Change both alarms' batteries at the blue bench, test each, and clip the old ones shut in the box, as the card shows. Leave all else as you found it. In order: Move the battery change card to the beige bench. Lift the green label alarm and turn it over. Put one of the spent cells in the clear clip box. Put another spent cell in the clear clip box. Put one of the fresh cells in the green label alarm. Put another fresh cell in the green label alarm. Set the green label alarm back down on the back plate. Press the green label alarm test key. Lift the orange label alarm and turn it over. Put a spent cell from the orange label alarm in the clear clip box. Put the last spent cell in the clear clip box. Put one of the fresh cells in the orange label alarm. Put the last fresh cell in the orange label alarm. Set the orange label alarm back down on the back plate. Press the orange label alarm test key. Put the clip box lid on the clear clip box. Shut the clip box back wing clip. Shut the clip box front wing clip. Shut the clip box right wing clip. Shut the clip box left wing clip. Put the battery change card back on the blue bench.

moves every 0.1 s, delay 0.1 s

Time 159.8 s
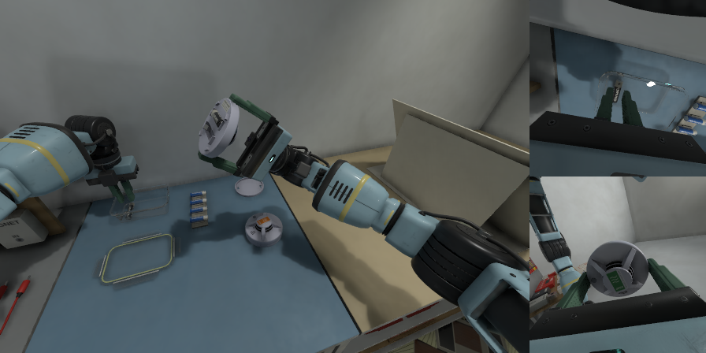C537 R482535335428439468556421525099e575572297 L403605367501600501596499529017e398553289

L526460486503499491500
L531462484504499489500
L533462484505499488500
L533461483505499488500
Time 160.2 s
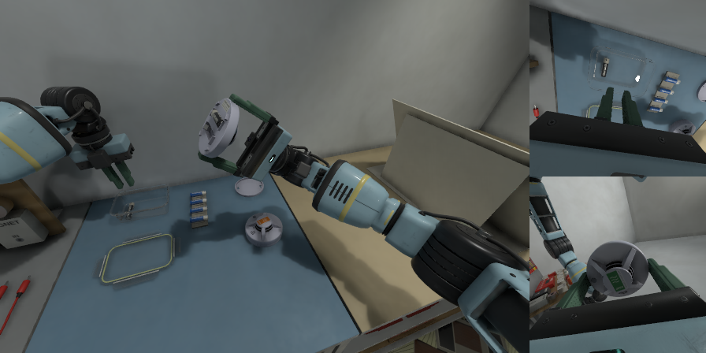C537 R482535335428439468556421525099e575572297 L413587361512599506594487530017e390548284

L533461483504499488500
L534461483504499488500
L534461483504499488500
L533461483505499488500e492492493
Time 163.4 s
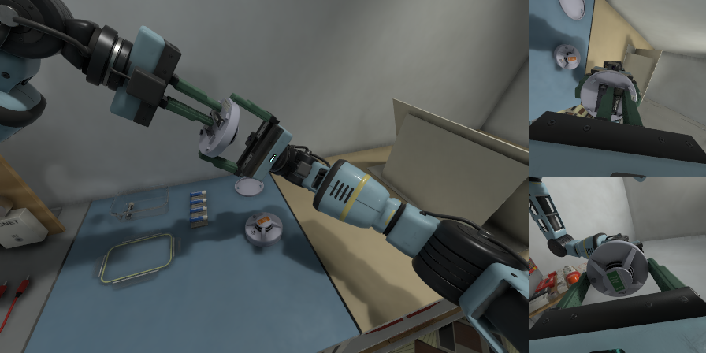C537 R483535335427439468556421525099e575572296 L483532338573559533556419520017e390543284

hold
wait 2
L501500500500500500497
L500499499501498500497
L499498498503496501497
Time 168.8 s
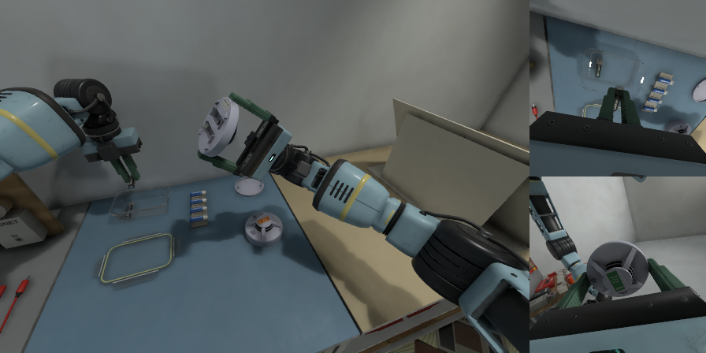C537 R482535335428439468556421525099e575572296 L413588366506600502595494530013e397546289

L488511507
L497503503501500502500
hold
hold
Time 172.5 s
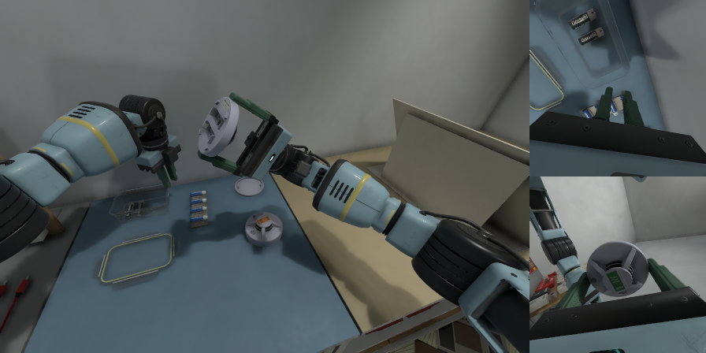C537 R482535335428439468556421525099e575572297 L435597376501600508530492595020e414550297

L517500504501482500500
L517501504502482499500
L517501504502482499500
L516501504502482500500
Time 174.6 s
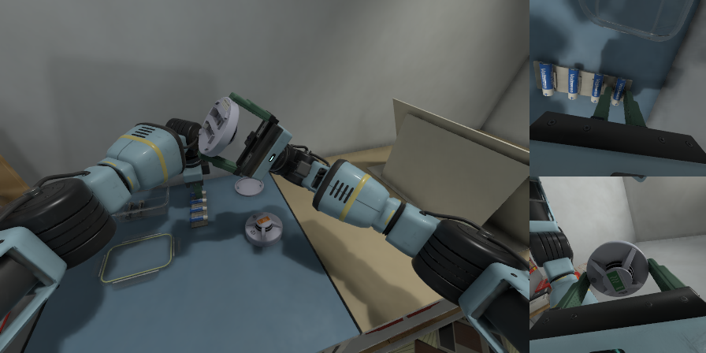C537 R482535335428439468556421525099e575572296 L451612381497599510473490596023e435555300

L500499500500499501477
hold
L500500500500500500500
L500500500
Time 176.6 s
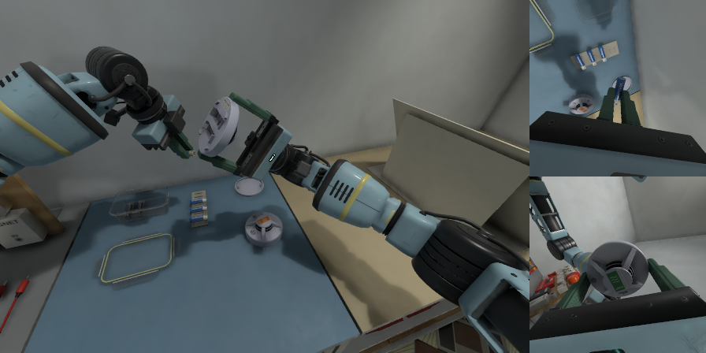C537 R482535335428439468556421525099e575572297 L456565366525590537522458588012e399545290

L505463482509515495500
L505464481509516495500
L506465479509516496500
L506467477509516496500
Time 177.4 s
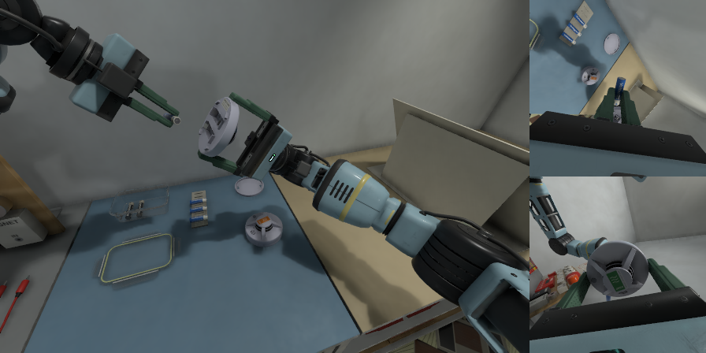C537 R482535335428439468556421525099e575572296 L461535345555573541550432554012e386541281

L510480472509516495500
L515488479510516496500e494505495
L518498489509515496500e499508499
L519507499507512496500
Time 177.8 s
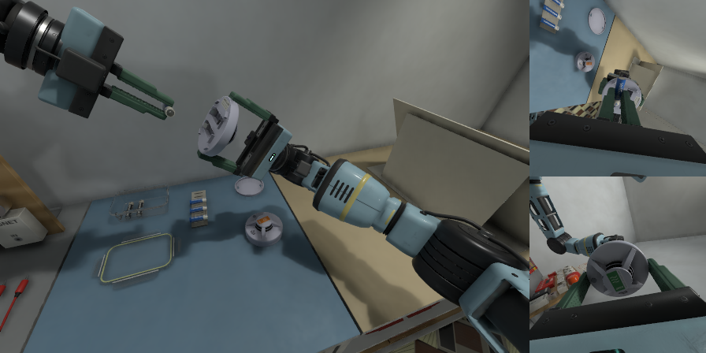C537 R482534335428439468556421525099e575571297 L466528334568563537556423530012e382542277

L516509504504508497500
L508507503502504499500
hold
hold
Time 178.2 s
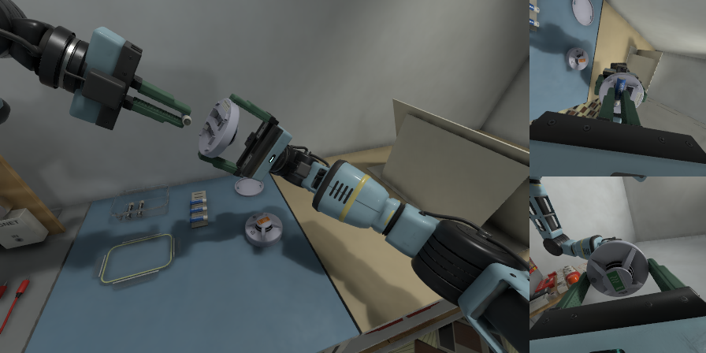C537 R482535335428439468556421525099e575572296 L471532335574559533556419520012e384547279

L500500500
hold
hold
hold
L504501495496505499500
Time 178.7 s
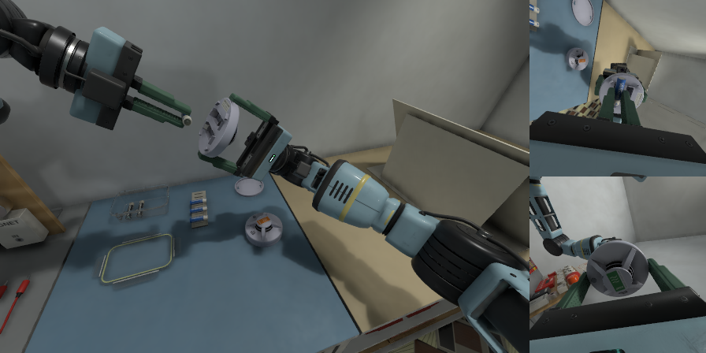C537 R482535335428439468556421525099e575572296 L471532335574559533556419520012e384547279

L509503491492510497500
L511504490491512496500
L510505490491513496500
L510505490491513497500
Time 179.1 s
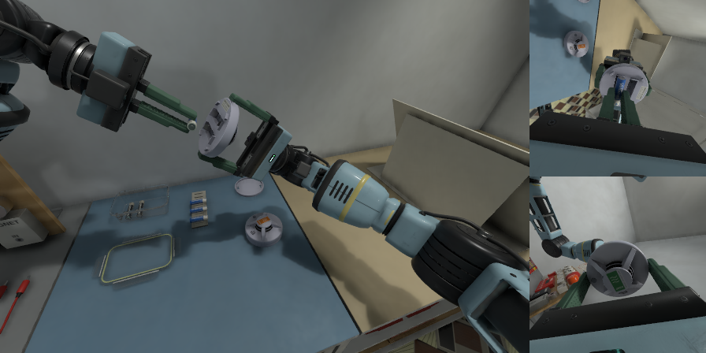C537 R482535335428439468556421525099e575572296 L475533332580558515555419520012e386549281

L511504491492512497500
L510505497495507498500
L507506503
L503504506
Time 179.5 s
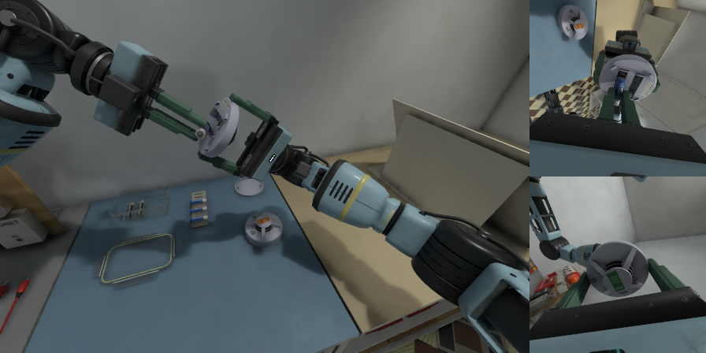C537 R482535335428439468556421525099e575572296 L479535329583556498555419521012e391551285

L500502507501498501500
L501502505505493502500
L503503502509487503500
L504503501510485503500
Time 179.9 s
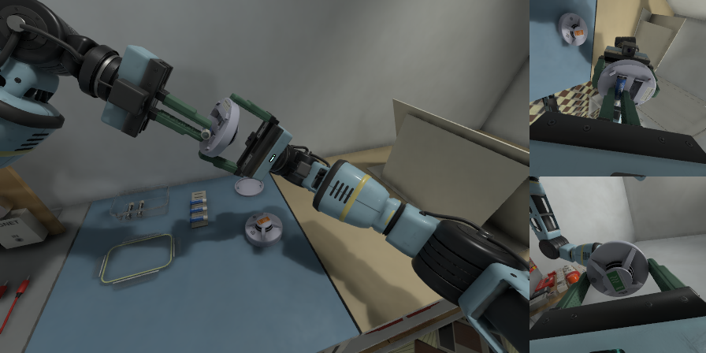C537 R482535336427439468556421525099e575572296 L480536331581558506555419521012e392551285

L504502501509487503500
L503502501506491503500
L501501500504495502510
L501501500502497500507
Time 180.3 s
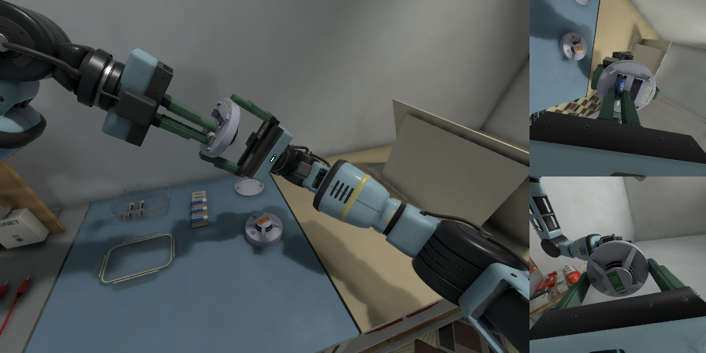C537 R483535335427439468555421525099e575572296 L481537331576559526556420521014e388550282

hold
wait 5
L500500500
L496498499
L492495498500500500487
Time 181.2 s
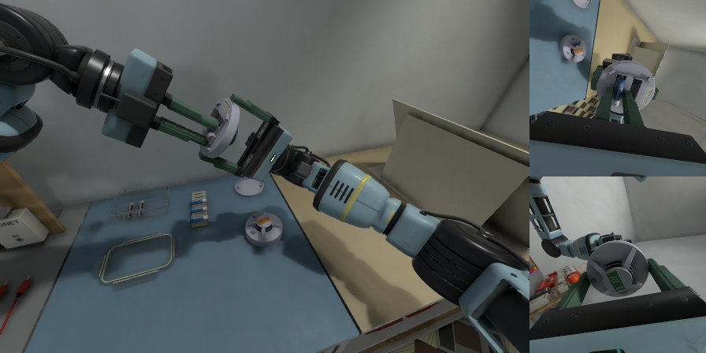C537 R483535335427439468555420525099e575572297 L481537331576559528555419521019e387550281

L493495499
L497498501
L501502503
L504504503
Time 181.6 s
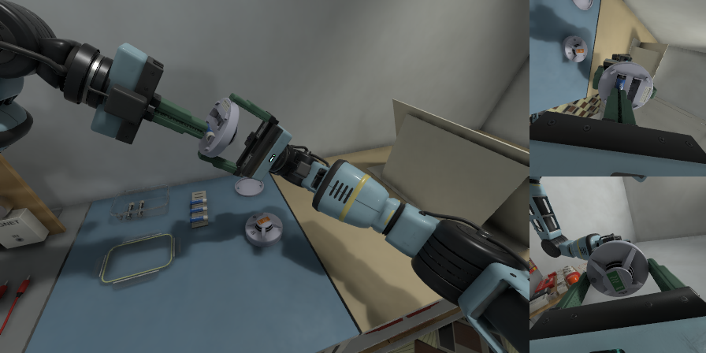C537 R482535335428439468556421525099e575572297 L479536331576559528555419521003e386549281

L505504502
L505504501
L504503501
L502502501500501500506
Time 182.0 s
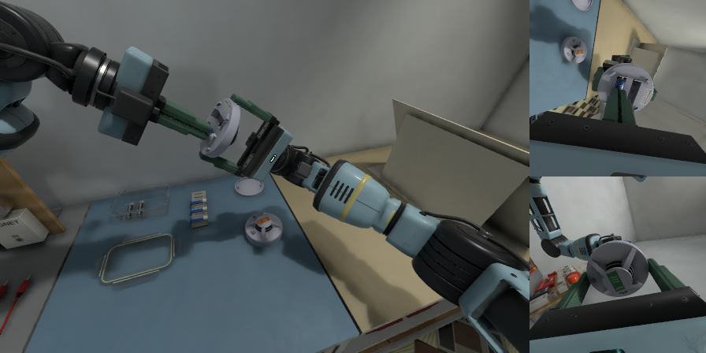C537 R483535335427439468556421525099e575572296 L480537332576559528555419521003e387550281

L493496501
L484490502500500500515e492493494
L480487505
L482489507
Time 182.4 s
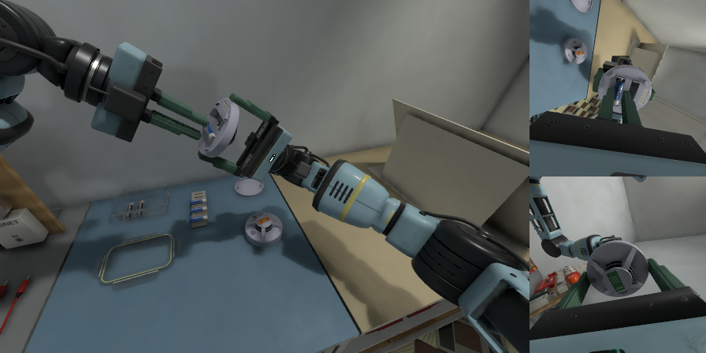C537 R482535335428439468556421525099e575572296 L477535333576559528555419520018e385548280

L490494506
hold
L500500500
hold
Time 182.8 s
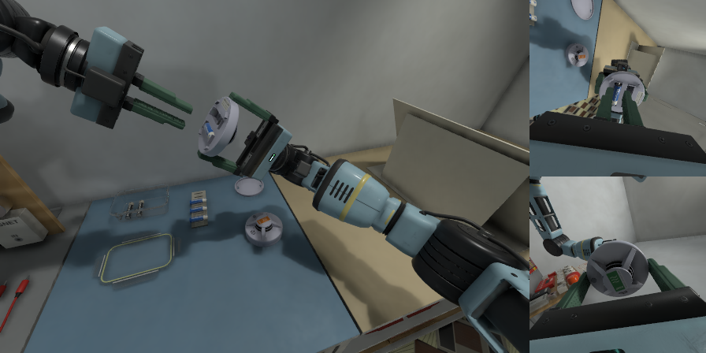C537 R482534335428439468556421525099e575571296 L472531335576559528555419520018e384547279

hold
hold
L491498499498498500500
L483498499497496501500
L480507504494492503500
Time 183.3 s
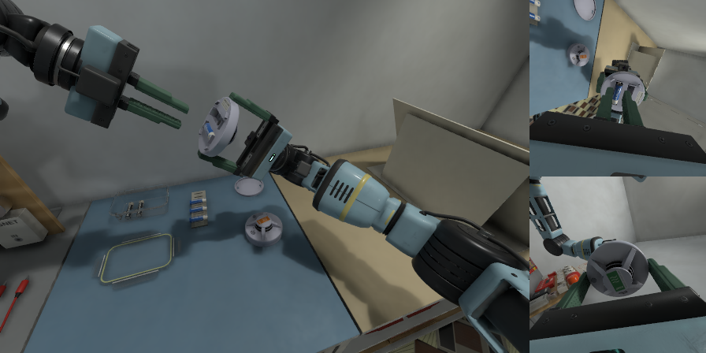C537 R482535335428439468556421525099e575571296 L469531334575560529555420523018e383547278

R500500500501501501500 L481520509491488505500
R500500500507507504500 L481526512490485506500
R500500500516514507500 L482527512490485506503
R500499499526522511500 L482527512490485505500
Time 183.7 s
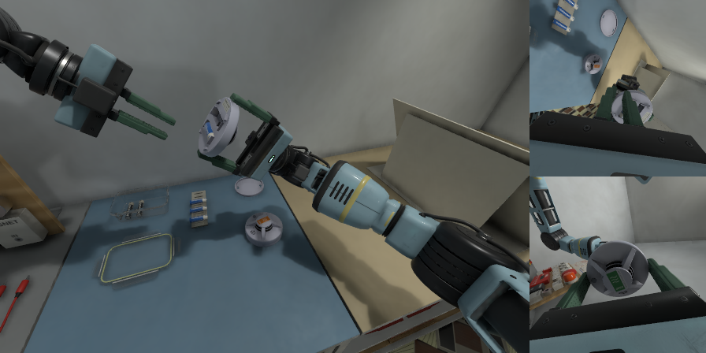C537 R482535335428439468560422514099e575572296 L461539338565569533554428543018e381546276

R500499500534528514500 L482528512490485505500
R499500500537530516500 L483528512490485506500
R500500500537531516500 L485527513490484506500
R500500500537531516500 L487527513490485506500
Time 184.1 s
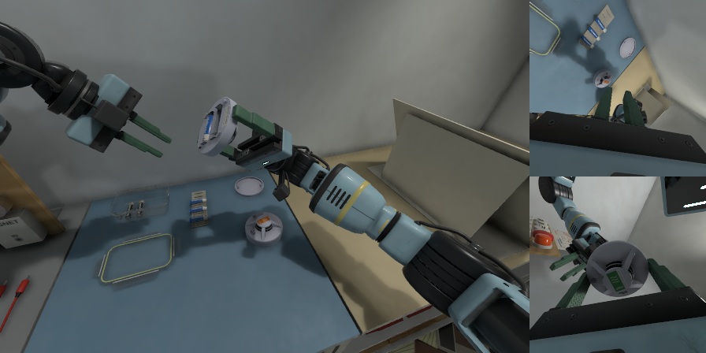C537 R482535335428439468568446451099e573577295 L453552344551579535547440565021e380547275

R500499500537531516500 L489527513490485506500
R500500500537531517500 L490527513490485506500
R500500500537531517500 L493526514490485506500
R500500500537532516500 L495526514490485506500
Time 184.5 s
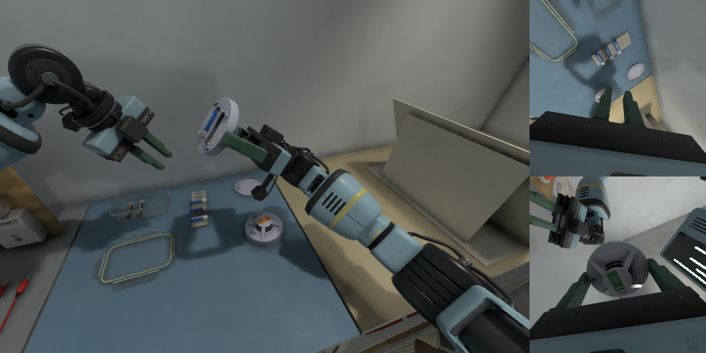C537 R482535335428439468540502408099e569582293 L449563350536588532534456583021e383548278

R500500500537532516500 L496526514491485505500
R500500500537531516500 L498526515491485505500
R499499500537531516500 L499527515490485506500
R499500500538531516500 L502526516490485506500
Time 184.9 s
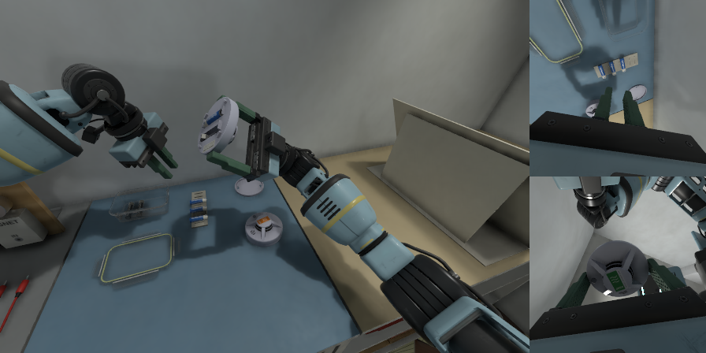C537 R482535335427439468488557419099e565586291 L447575357522594525516471594021e390548284

R500499500536530516500 L504525516490485506500
R500499500529525513500 L504525515490485506500
R500500499521518509500 L504526515491485506500
R500500500511509505500 L505525516491485506500
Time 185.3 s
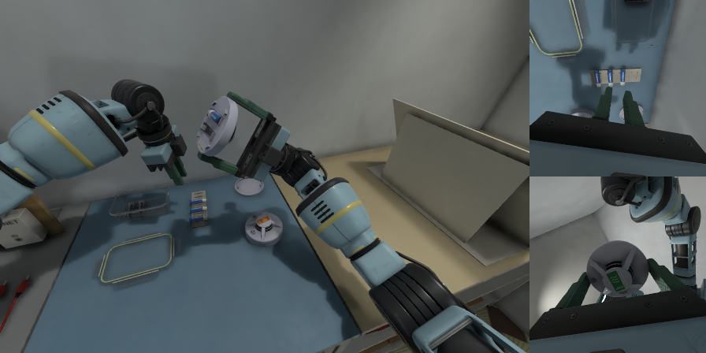C537 R482534335427439468448579467099e560589289 L449586364509599513495487599021e402549292

R500500500504503502500 L505524516491485505500
L504520513492488504500
L503515509495491504500
L502507505498495502500
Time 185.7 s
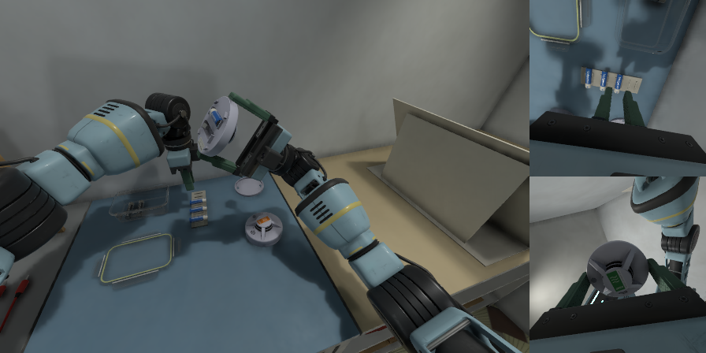C537 R482535335428439468444579475099e559590288 L450596370501600501476500597021e420550298

hold
L500500500500500500500
hold
L500500500
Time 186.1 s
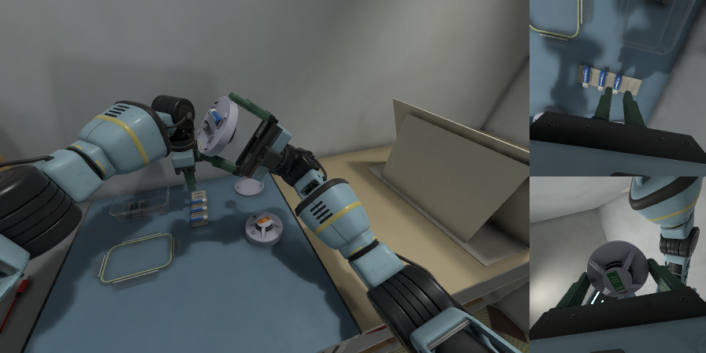C537 R482534335427439468444579475099e560590288 L451597371500600499473501596021e425550299

hold
hold
L503508501
L505518501
L506526501
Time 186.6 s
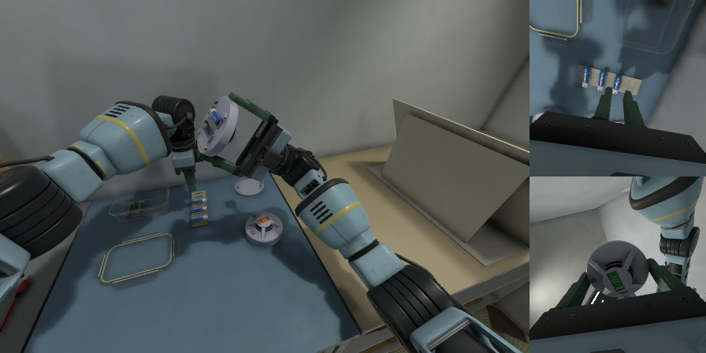C537 R482534335427439468444579475099e560590288 L451599371500600500473500596021e425550299

L505529502501500500500
L504525501
L501518500
L500509500
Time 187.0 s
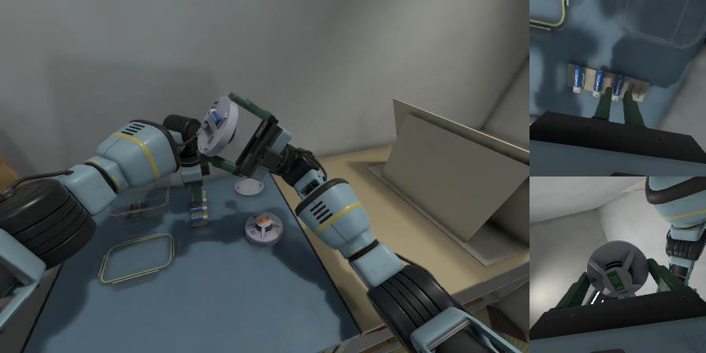C537 R482535335427439468444579475099e560590288 L454610372500600500473500596021e427555299

hold
hold
L500500500500500500479
hold
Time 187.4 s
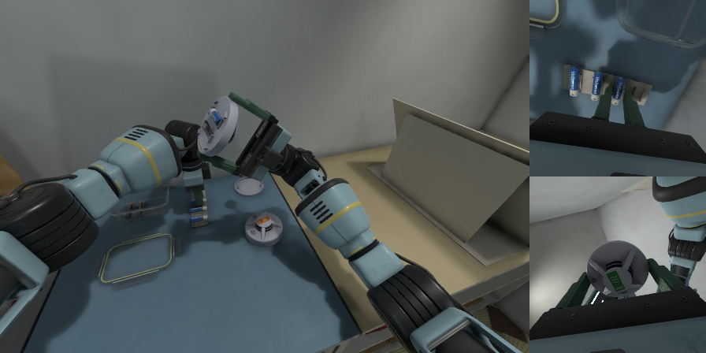C537 R482534335428439468444579475099e560590288 L454612372500600500473500596020e428557299

hold
hold
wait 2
L500490500
L499479499500501500500
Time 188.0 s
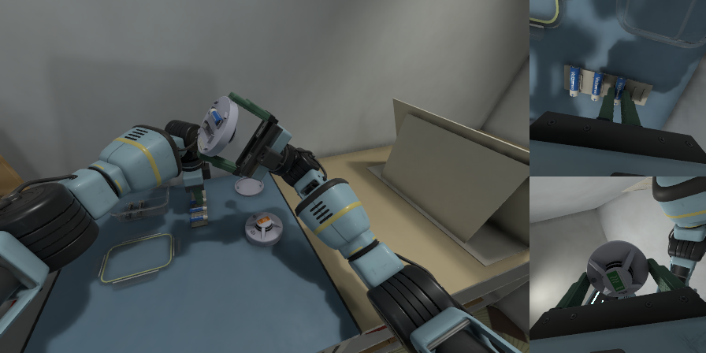C537 R482534335428439468444579475099e560590288 L454612372500600500473500596013e428557299

L497469495503504499500
L495465489506508497500
L493465485508512496500
L492468483509514495500
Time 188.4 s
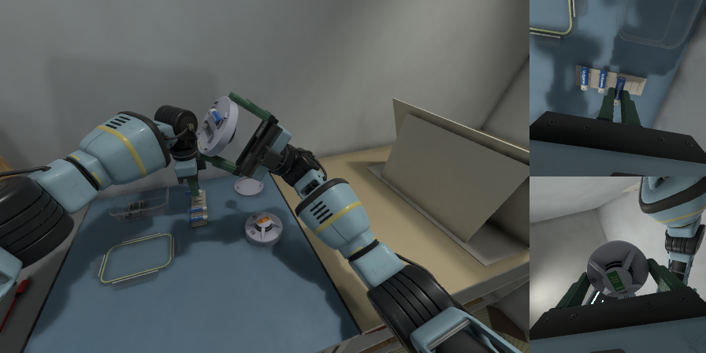C537 R482535335428439468444579475099e559590288 L452600369502600505479495598013e418553297

L492469482509514495500
L493469482509514495500
L493469482510515495500
L494469482510515495500
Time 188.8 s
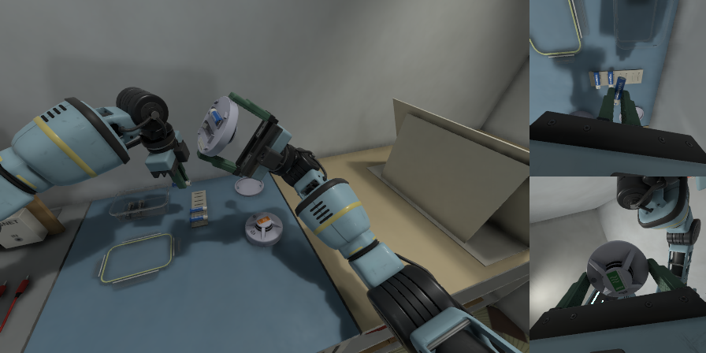C537 R482535335427439468444579475099e560590288 L449586362510598518499482598013e400550290

L496469483509514496500
L498469483509514496500
L500469484510514495500e479493483
L501468484510514495500e481492484
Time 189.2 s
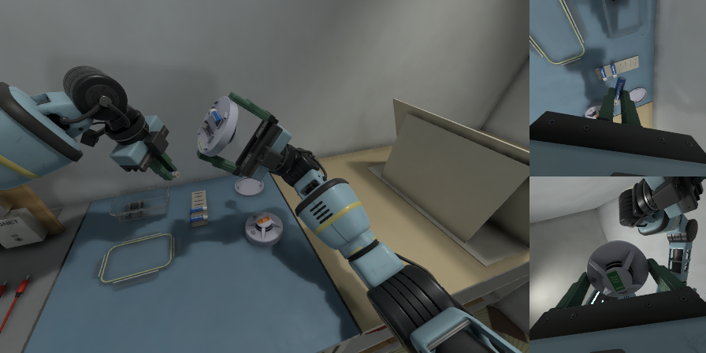C537 R482534335428439468444579475099e560590288 L447573354522593530519466592013e388548282

L504468484509515496500
L506468484509515496500
L508467485510514495500
L510467486510514495500
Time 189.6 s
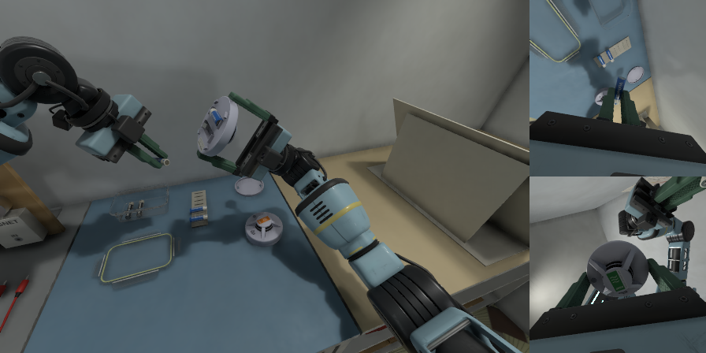C537 R482534335427439468444579475099e560589288 L448559346535586537536451580013e381545276

L513467486509514495500
L515467486509514496500
L516467486510514496500
L516467486510514495500
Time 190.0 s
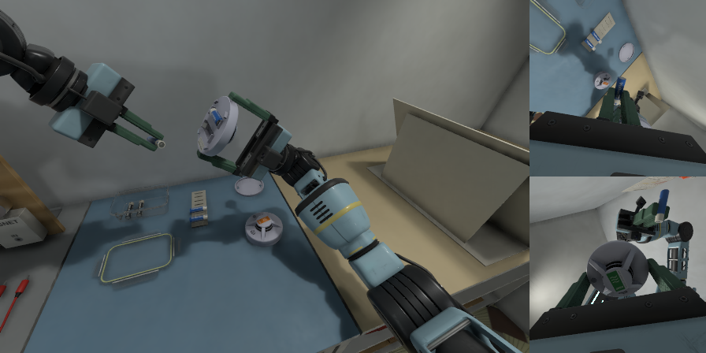C537 R482534335428439468444579475099e560589288 L454544340549578540547438563013e379543274

L516468487510514495500
L518471489510515496500
L521482493510515496500e504499504
L522492498510514495500
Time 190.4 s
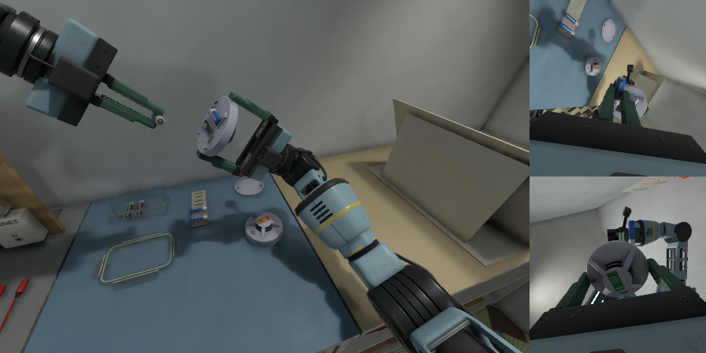C537 R482534335428439468444579475099e560590288 L461531334562568539555427541013e380542275

L520503503508511496500
L517509505506509497500
L510507504
hold
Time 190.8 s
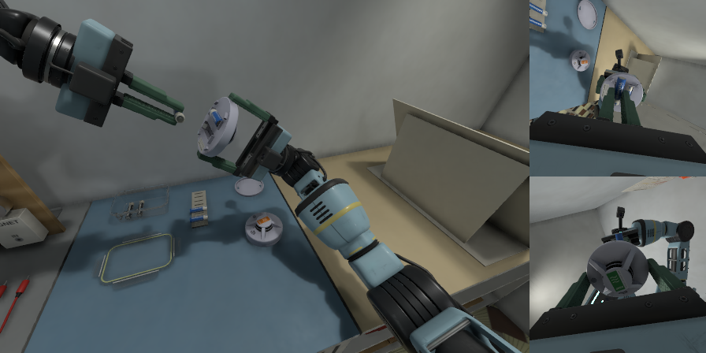C537 R482535335427439468444579475099e560590288 L470531334572560535556420521013e382545277

L500500500
L500500500500500500500
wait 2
L505501495497505499500
L509503491493511497500
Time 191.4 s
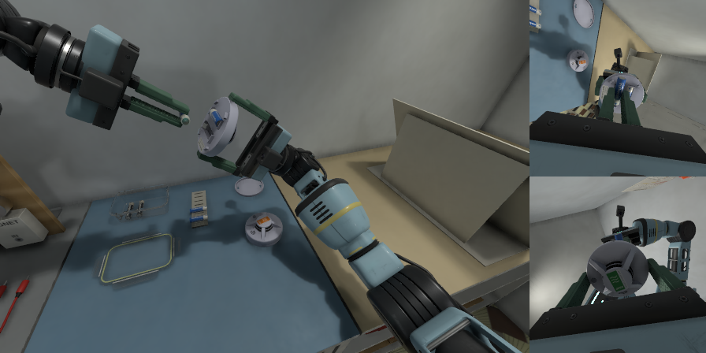C537 R482535335428439468444579475099e559590288 L471531335573559535556419520013e382546277

L511504490491513497500
L511504490491513497500
L511504490491512497500
L511505492492511498500
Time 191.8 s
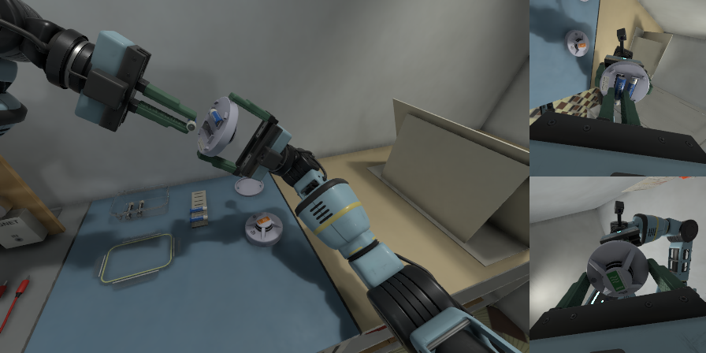C537 R482535335428439468444579475099e560590288 L475533331580559514556419519013e387548281

L509506498495507499500
L507506503
L503504506
L500502507502498500500
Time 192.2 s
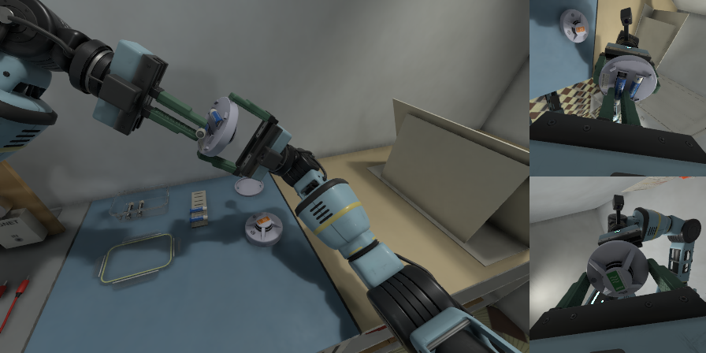C537 R482535335428439468444579475099e559590288 L479535330582558501556420520013e391550284

L501502505505493502500
L503502503509487503500
L504502501510486504500
L503502501510487503500
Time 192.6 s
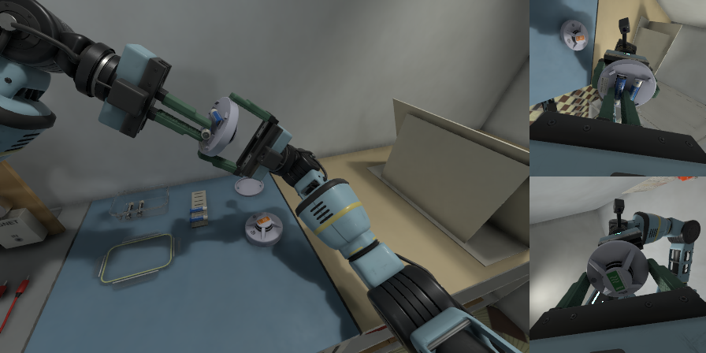C537 R482535335427439469444579475099e560590288 L480536331580559512556420520013e389549283

L502501501507490502500
L501501500504494501510
L501500500502498500506
L501500500501499500500
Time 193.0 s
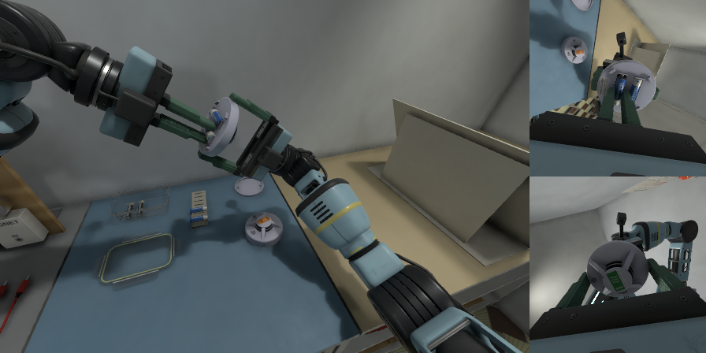C537 R482535335427439468444579475099e560590288 L481537331574560530557420520019e386548281

hold
hold
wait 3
L500499500
L496497499
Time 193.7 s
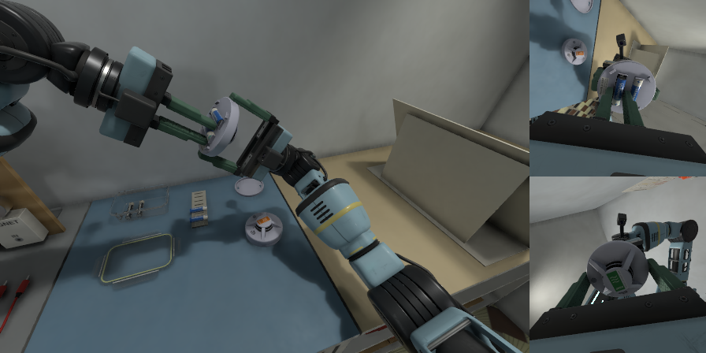C537 R483535335427439468444579475099e560590288 L481537331574560531557420520019e386548281

L492494498500500500488
L493495499
L497498501
L501502503
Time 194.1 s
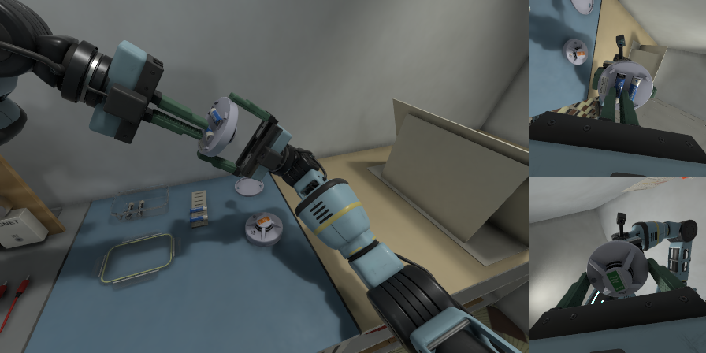C537 R482535335427439468444579475099e560590288 L479535331574560531557420520003e385547280

L504504503
L505504503
L505504502
L504503501
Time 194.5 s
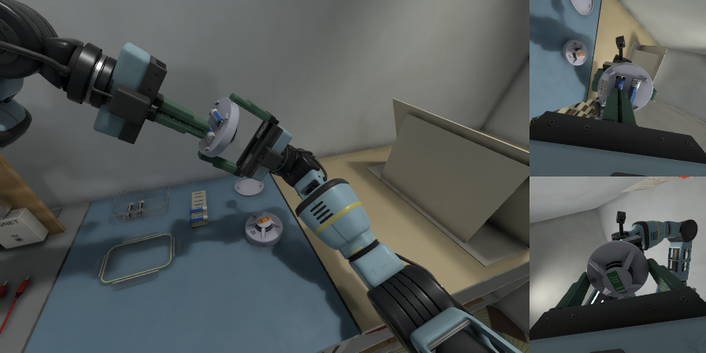C537 R483535335427439468444579475099e560590288 L479536332574560531557420520004e386548280

L501501500500500500506
L493495500
L484489502500501499509
L479487505
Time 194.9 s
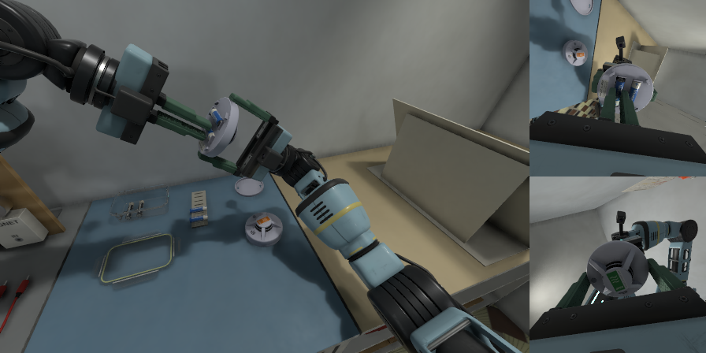C537 R482535335428439468444579475099e559590288 L479536332574560531557420520009e385548280

L482490507500500500500e494493495
L490494505
L497498502
hold
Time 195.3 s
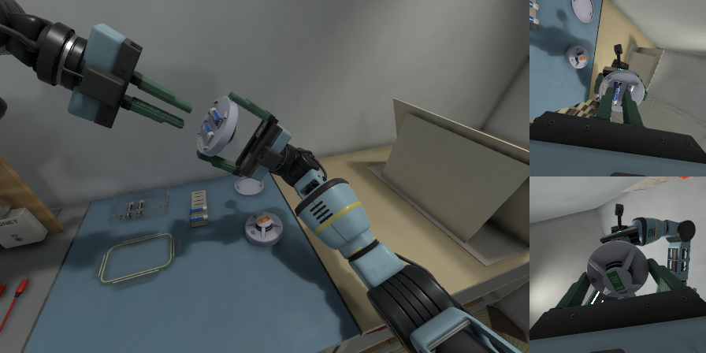C537 R482534335427439468444579475099e560590288 L472531334574559530556420519018e383545278

L500500500
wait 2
B500499504
B500497513
B500493526
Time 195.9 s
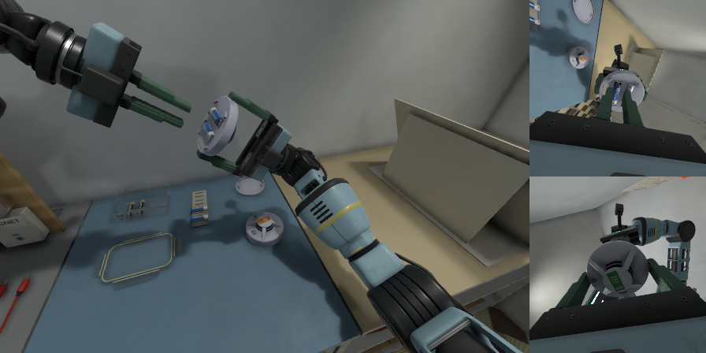C537 R482534335427439468444579475099e560589288 L471531334574559530556420519018e384545279

B501490540
B501487552
B501485561
B501483568
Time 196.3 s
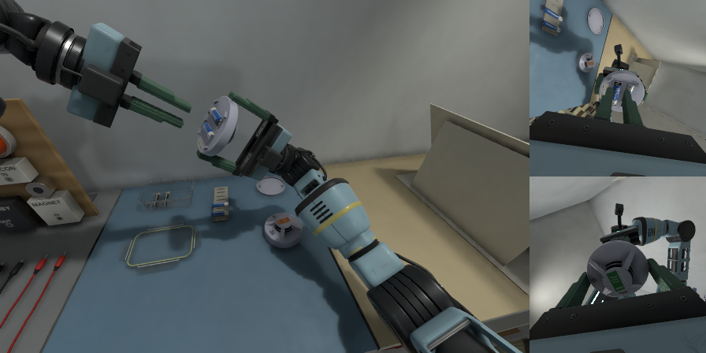C537 R482534335428439468444579475099e561589287 L471531334574559530556420519018e384545281

B502482572
B502482573
B502483571
B502484566
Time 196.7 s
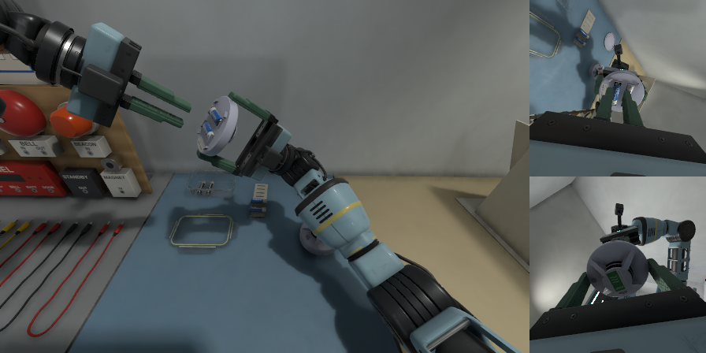C537 R482534335428439468444579475099e561589287 L471531334574559531556420519018e384545281

B501486559
B501488549
B500491537
B500494524
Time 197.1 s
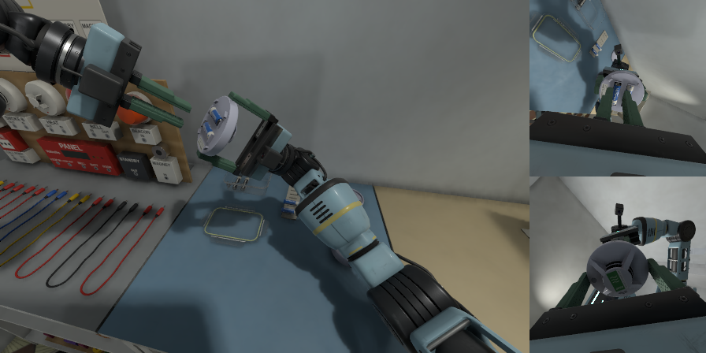C537 R482534335428439468444579475099e560589287 L471531334574559531556420519018e384545280

B500497510
hold
hold
hold
